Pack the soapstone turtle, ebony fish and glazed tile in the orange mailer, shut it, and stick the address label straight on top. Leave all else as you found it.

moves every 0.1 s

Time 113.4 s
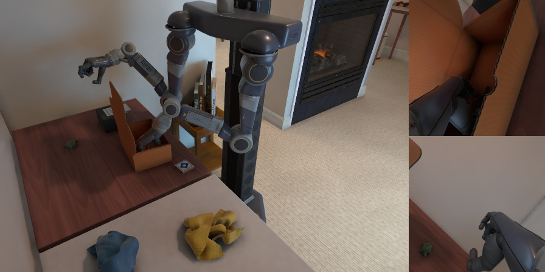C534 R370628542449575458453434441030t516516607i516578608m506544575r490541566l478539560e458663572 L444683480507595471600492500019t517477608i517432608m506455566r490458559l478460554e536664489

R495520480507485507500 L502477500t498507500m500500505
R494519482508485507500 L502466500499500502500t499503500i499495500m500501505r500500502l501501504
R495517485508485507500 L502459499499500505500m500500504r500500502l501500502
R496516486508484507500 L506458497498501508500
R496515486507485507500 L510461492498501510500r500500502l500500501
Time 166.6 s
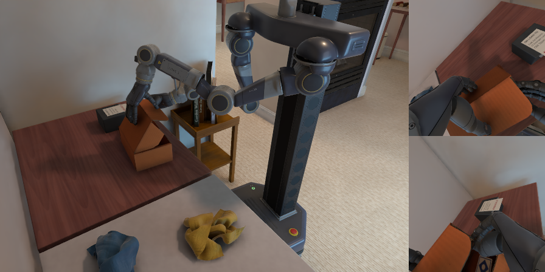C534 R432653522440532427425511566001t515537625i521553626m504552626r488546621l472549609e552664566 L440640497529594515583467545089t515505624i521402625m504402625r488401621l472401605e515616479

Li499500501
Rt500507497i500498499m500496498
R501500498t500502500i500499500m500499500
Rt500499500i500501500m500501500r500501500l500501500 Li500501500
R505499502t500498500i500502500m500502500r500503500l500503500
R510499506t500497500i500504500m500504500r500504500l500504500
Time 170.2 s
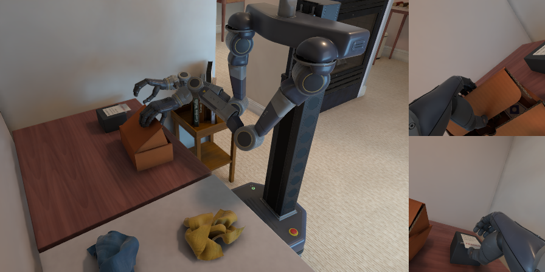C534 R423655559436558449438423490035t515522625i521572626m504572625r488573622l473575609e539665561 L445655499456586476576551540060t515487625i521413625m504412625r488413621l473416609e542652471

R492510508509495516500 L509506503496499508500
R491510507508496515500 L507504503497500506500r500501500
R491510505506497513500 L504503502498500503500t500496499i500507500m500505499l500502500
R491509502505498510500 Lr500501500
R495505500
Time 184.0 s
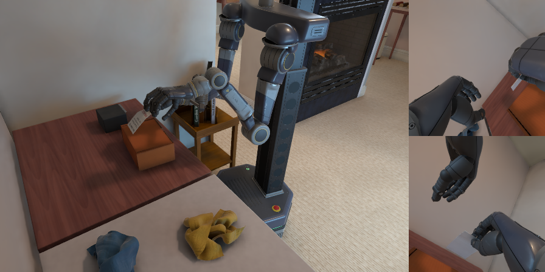C534 R445637498421545458460411478000t515541624i521553625m504554625r488550621l473550609e519662597 L460627471451581468582556516025t515473624i521434625m504433626r488433621l473430609e552661498

hold
R500499502
hold
R500502502 L498501499
R500510504500500498500 L491506494502502501500
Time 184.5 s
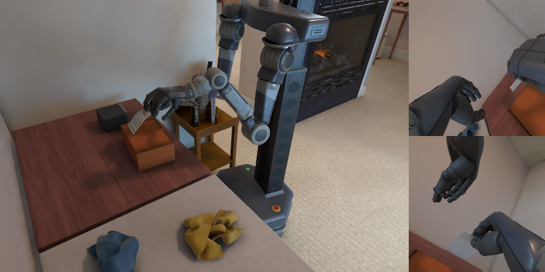C534 R444637498421545458461411478000t515541624i521553625m504554625r488550621l473550609e519662597 L459627471451581468582556516025t515473624i521434625m504433626r488433621l473430609e552661498

R500516506499500497500 L485510489505505503500
R500517505 L484512487508508505500
R501515503499500499500 L485511487510510507500
R502514503 L488509488511511508500
R504514503 L490507489512511507500
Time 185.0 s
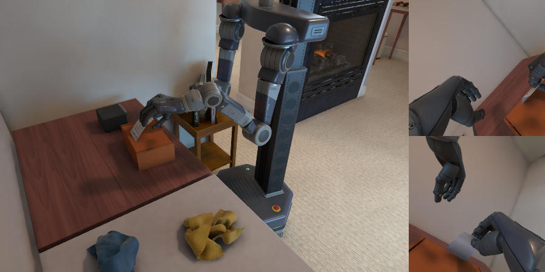C534 R445646500423547457457412480000t515541624i521553625m504554625r488550621l473550609e521663600 L451633465440579488578561512025t515473624i521434625m504433626r488433621l473430609e553661496

R507514504 L490506491513511505500
R508514505 L488504493514511503500
R508515505 L487502496515510500500
R506516504 L487500498515508496500
R505516503 L488498500514507492500
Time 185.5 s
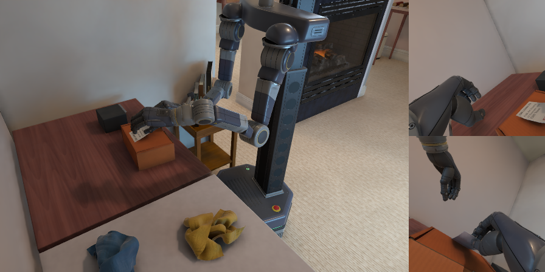C534 R448654501423547457458412480000t515541624i521553625m504554625r488550621l473550609e523664604 L444635462439576521579559514025t515473624i521434625m504433626r488433621l473430609e548657488

R503514503 L488496503512506489500
R502508502 L489494504511504487500
L489494506510503486500
L489494509508502485500
L490495513507500484500
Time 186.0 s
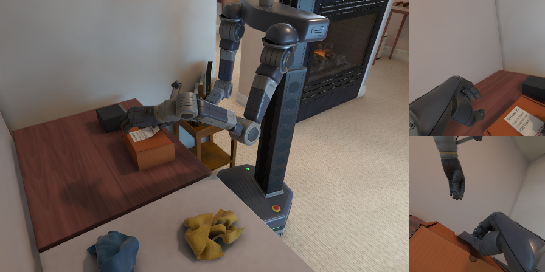C534 R449658502423547457458412480000t515541624i521553625m504554625r488550621l473550609e524664604 L438633465461582542592535517025t515473624i521434625m504433626r488433621l473430609e536647477

L490497519504497484500
L491499526500494485500
L494501531496491487500
L497504533493489488500
L498507534490488490500
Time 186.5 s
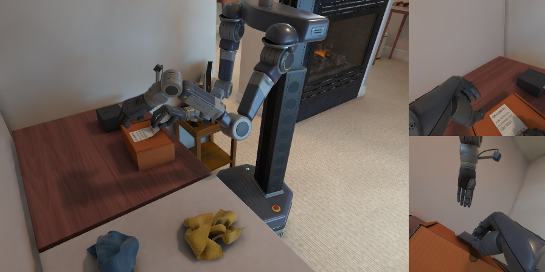C534 R449658502423547457457412480000t515541624i521553625m504554625r488550621l473550609e524664604 L434634478479591537595510530025t515473624i521434625m504433626r488433621l473430609e528642477

L498510534488489492500e492500509
L499517534488489493500
L500525530490490494500
L500534523492492495500
L500538515495495497500
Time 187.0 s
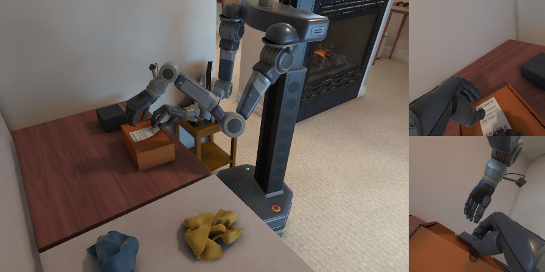C534 R449658502423547457457412480000t515541624i521553625m504554625r488550621l473550609e524664604 L434646493486598515588505546025t515473624i521434625m504433626r488433621l473430609e526645484

L501533508497498499500
L502525503
L502520501500500500500
L502516501
L501512501
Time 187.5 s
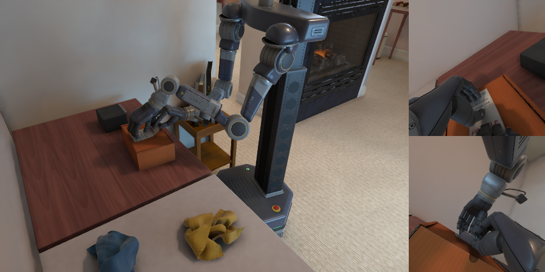C534 R449658502423547457457412479000t515541624i521552625m504553625r488551622l473550609e524664604 L434660495487598513588505548026t515473624i521434625m504433626r488433621l473430609e531650488

Rm500499499 L501510501
hold
hold
R500496501t500505498i500498499 L500509500t500502500i500498500m500499499r500498500l500499500
R500494501t500501500i500499500r500499500 Lm500498500
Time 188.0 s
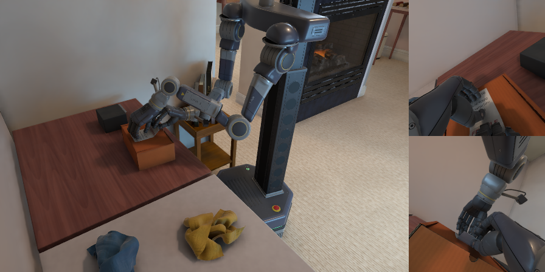C534 R449658502423547457457412479000t515539624i521552625m504553625r488552622l473550609e524664604 L434660495487598513588506548026t515474624i521433625m504433625r488432621l473430609e531650488

Rt500499500i500501500m500501500r500501500l500501500 L500509500
Rt500499499i500503500m500503500r500503500l500503500 L500509500
R501497501t500498499i500505500m500505500r500505500l500504500 Lm500497501
R501497501t499497499i500507500m500506500r500508500l500507500
R504496502t499493499i500511501m500510501r500511500l500516500 Lt500500501m500496502
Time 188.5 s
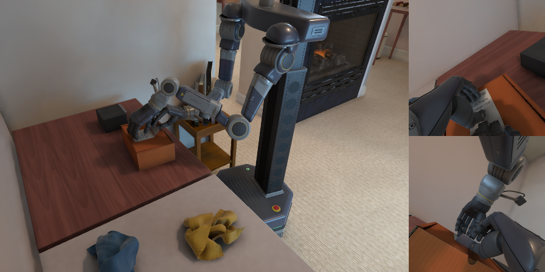C534 R448657502423547457457412480009t516532625i521556625m504557624r488556622l473554609e524664604 L434661495487598513588506548028t515476624i521432625m504434624r488431621l473429609e531650488

R507497503t499493499l500512500 Lm500495502r499499501
R509498504r500506500l500509500 Lt499500501
R512498505t499500498 Lm500495502
R514497506t498502498i500501500 Lm500495502
R514497506t498503498 Lt499496500
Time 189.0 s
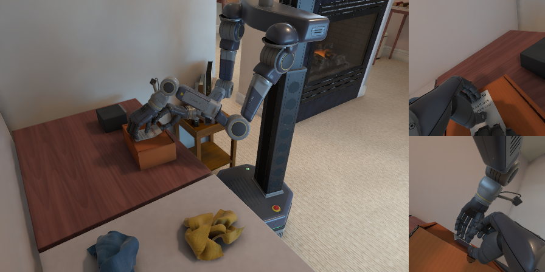C534 R451657504423547458458412480026t516524625i521565626m504565626r488565622l473567609e525664606 L433660495487598513588505548033t515480625i521432625m504432625r487431622l473429609e531650488

R513497505t498504499 Lt499493499m499496502
R512498505t499505499 Lt499490499
R510497504t499505499 Lt499488498
Rt501502501 Lt500489498r501500500
Lt500491498
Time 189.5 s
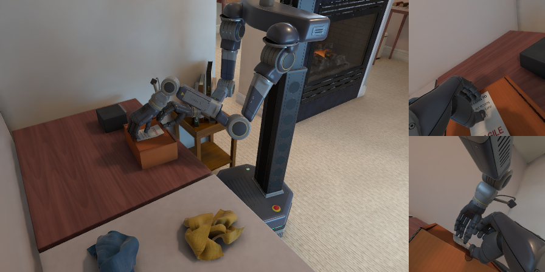C534 R456656506423547457458412480022t514528624i521565626m504565626r488566622l473567609e527665609 L434660495486598512588506548027t515474624i521432625m504431625r487431622l473429609e531650488

R499501499 Lt500495499
R500500501 Lt500498500
R499494510 Lm500494503r500498500
R496489520 L502507500t500502500
R493484528 L504502502
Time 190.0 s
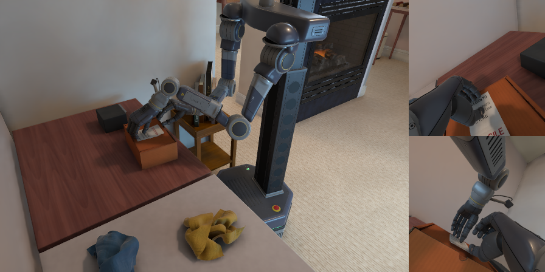C534 R455654510423547457458412480022t515528625i521565626m504565626r488566622l473567609e529665612 L433661495486598512588507548023t515469623i521432625m504432624r488431621l473429609e531650488

R492482532 L507495504t500504501m499494503r499498500
R494483530 L513493507501499500500t500504501m499495503r499500500e505502499
R496486525 L519493510500499502500m500499501
R499491515 L523495512499499502500m500503498r500501500
L523499512499499502500t500501500m501505498
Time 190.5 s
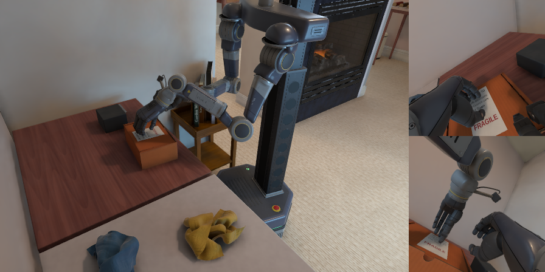C534 R451647523423547457457412479022t515528625i521565626m504565626r488566622l473567609e536665620 L441658499484598511587508549030t515474624i521432625m504427627r487430621l473429609e536653489

L516506509m500504498
L509511505
L504510502
L502507501
L501508501
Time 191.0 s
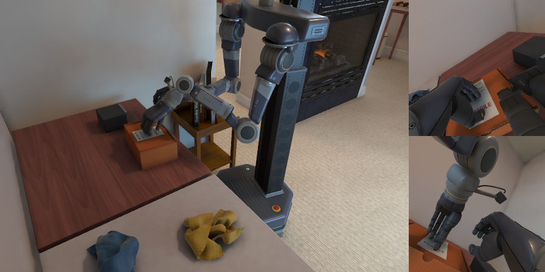C534 R451647523423547457458412480022t515528625i521565626m504565626r488566622l473567609e536665619 L445661501483598511586510549027t515473624i521432625m504431625r487431621l473429609e541656492

R500500500 Lt500502501
Lt500503501
hold
Lt500503501
Lt500504501
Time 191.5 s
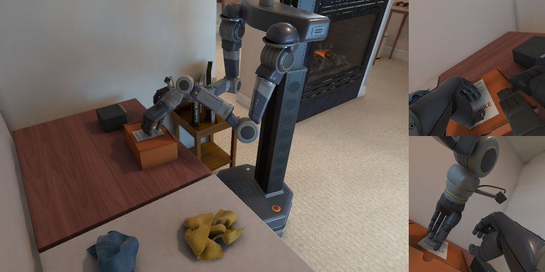C534 R451647523423547457458412480022t515528625i521565626m504565626r488566622l473567609e536665619 L445661501483598511587509549027t515473624i521432625m504431625r487431621l473429609e541656492

R499496501500501498500t500492500i500508500m500508500r500508500l500508500 L500502501t500514501i500491500m501490500r500491500l500491500
R496489503501502493500t500484500i500516500m500516500r500511500l500513500 L501492501t501525500i500483500m501485500r501486501l500483500
R493479506502504489500t500477500i500523500m500522500r500518500l499522499 L505484498500502501500t501532499i500480500m501478500r501485501l500483500
R491470510502506486500m500517500r500514500l500517499 L512480492502504503500t500518499m500486500r500486500
R489463512502505485500r500514500 L522480485506506505500t499503500m499493500
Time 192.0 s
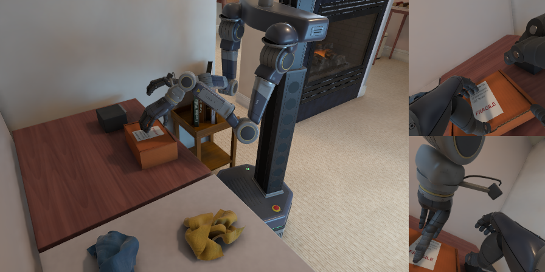C534 R447637527430561464441421482066t515506625i521588626m504587626r488584622l472590609e531665614 L449655499482597514588510546077t516502624i521411625m505410625r488413622l473411609e541656491

R486457515501502485500 L532479479509509506500t499495501l500498500
R484458515501500487500l500501500 L537478476510511507500t500495500r500499500l500498499
R485467513501499489500 L539478476510512508500t500497500
R490479509501499493500 L539479478510512508500
R497491504500499497500 L540480481510511508500
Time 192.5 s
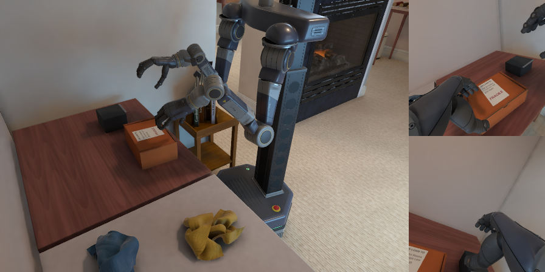C534 R440621533443574465427435480070t515504625i521589626m504589626r488590622l473591609e515661598 L468643488473589536594516530071t515496624i521410625m504410625r487410622l474412609e554660492

L537482486509509507500
R501500501 L529486490507508505500
L518492494504505503500
L507497498502502501500
hold
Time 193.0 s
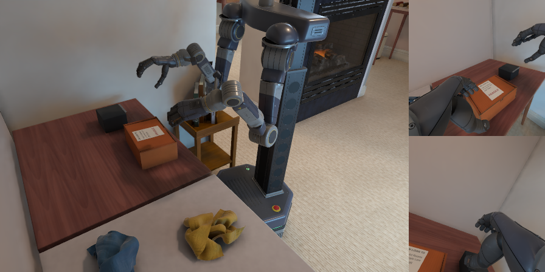C534 R441621533443574464427435480070t515504625i521589626m504589626r488590622l473591609e515661598 L479638484470584546595521522071t515496624i521410625m504410625r487410622l474412609e559661493

hold
hold
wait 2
L500500502
hold
hold
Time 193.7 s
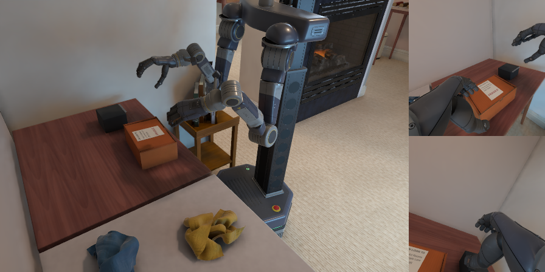C534 R441621533443574464427435480070t515504625i521589626m504589626r488590622l473591609e515661598 L479638484471584546595521522071t515496624i521410625m504410625r487410622l474412609e558661493

hold
hold
hold
hold
hold
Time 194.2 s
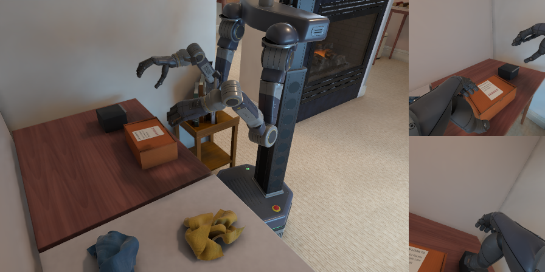C534 R441621533443574464427435480070t515504625i521589626m504589626r488590622l473591609e515661598 L479638484471584546595521522071t515496624i521410625m504410625r487410622l474412609e558661493

hold
hold
hold
hold
hold
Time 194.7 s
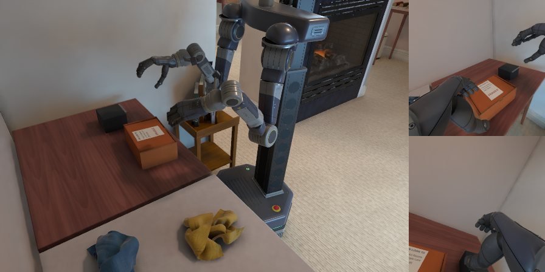C534 R441621533443574464427435480070t515504625i521589626m504589626r488590622l473591609e515661598 L479638484471584546595521522071t515496624i521410625m504410625r487410622l474412609e558661493

done
